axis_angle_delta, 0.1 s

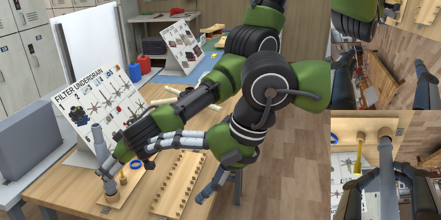R 592 78 117, 70 -4 -71, 5 100 0, 24, tips 0 -20 144, 12 22 146, -12 20 146. L 356 225 245, 83 1 -56, -56 0 -83, 126, tips 0 75 145, 12 -74 147, -12 -74 147. Base. Camera 257 630 590, 24 -86 -45, -97 -22 -10

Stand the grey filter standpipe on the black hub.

right position: 1.8 -4.1 2.0; rotation: -0.14 0.14 -0.98 3.6; gripper: 0.9; thumb: 0.0 2.2 -1.0; index: 0.0 -2.1 -0.8; middle: 0.0 -1.8 -0.7
left position: 0.0 0.0 0.0; rotation: 0.88 -0.45 0.17 0.1; index: 0.0 0.0 0.0; middle: 0.0 0.0 0.0
base: 0.0 0.0 0.0
